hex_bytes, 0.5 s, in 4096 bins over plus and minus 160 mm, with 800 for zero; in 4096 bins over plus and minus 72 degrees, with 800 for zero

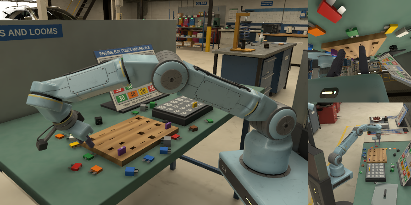R -227 365 694, 29 87 40, -81 -1 59, 36. Base. Camera 429, 0 33 95, 100 0 0

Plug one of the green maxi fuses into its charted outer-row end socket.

89880582681B7CF82F7F6800800800
